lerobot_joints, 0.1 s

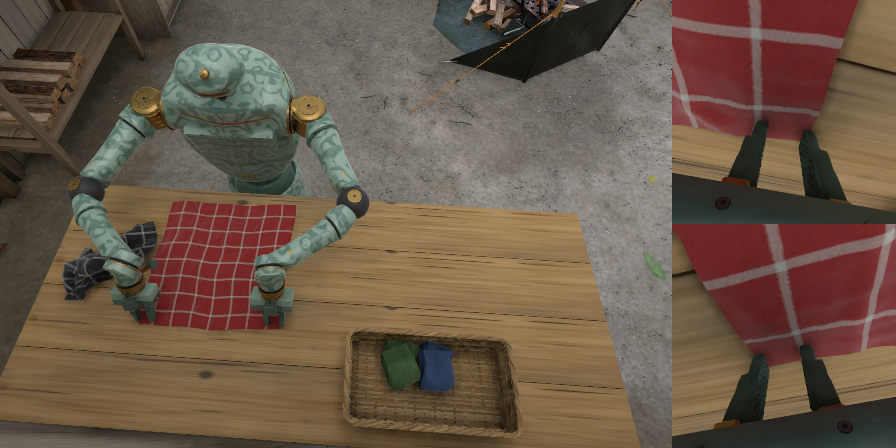R joints 94 32 -75 80 86 -93 75, 732 -193 796, 42 0 -91, -1 100 0, 30. L joints 101 33 -87 83 89 -87 79, 722 183 796, 42 0 -91, 0 100 0, 30. Torso joints 159. Base. Camera 988 364 1900, -48 -2 -88, -6 100 1
{"right_j1.pos": 94.4, "right_j2.pos": 31.8, "right_j3.pos": -75.1, "right_j4.pos": 80.5, "right_j5.pos": 85.8, "right_j6.pos": -92.5, "right_j7.pos": 74.9, "right_grip.pos": 28, "left_j1.pos": 101.3, "left_j2.pos": 32.9, "left_j3.pos": -86.6, "left_j4.pos": 83.4, "left_j5.pos": 88.8, "left_j6.pos": -86.7, "left_j7.pos": 78.9, "left_grip.pos": 28, "t1.pos": 158.6, "forward.pos": 0.0, "left.pos": 0.0, "turn_left.pos": 0.0}

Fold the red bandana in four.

{"right_j1.pos": 94.3, "right_j2.pos": 31.6, "right_j3.pos": -75.1, "right_j4.pos": 79.9, "right_j5.pos": 85.6, "right_j6.pos": -92.2, "right_j7.pos": 74.5, "right_grip.pos": 28, "left_j1.pos": 101.2, "left_j2.pos": 32.7, "left_j3.pos": -86.5, "left_j4.pos": 83.1, "left_j5.pos": 88.7, "left_j6.pos": -86.5, "left_j7.pos": 78.7, "left_grip.pos": 28, "t1.pos": 158.3, "forward.pos": -0.1, "left.pos": -0.1, "turn_left.pos": 0.0}
